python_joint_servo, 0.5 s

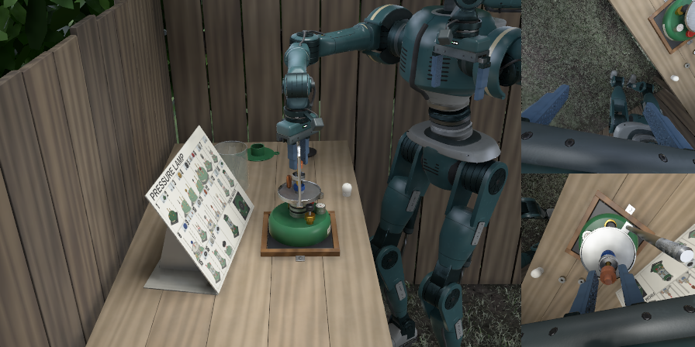R joints 91 5 -94 58 -87 87 -48, 555 -7 227, 0 1 -100, 98 19 0, 31. L joints -8 126 37 119 -46 93 -135, 314 273 449, 0 0 -100, 0 -100 0, 110. Torso joints 466. Base. Camera 1360 1083 881, -48 -76 -45, -83 55 -4
right.servo_j([1.592, 0.089, -1.636, 1.020, -1.512, 1.527, -0.831])
right.gripper.move(0.031)
left.servo_j([-0.132, 2.199, 0.644, 2.077, -0.805, 1.617, -2.364])
left.gripper.move(0.110)
torso.move(0.466)
base.move(0.000, 0.000, 0.000)

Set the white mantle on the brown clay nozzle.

right.servo_j([1.670, 0.135, -1.595, 1.153, -1.469, 1.598, -0.741])
left.servo_j([-0.133, 2.201, 0.644, 2.077, -0.804, 1.616, -2.364])
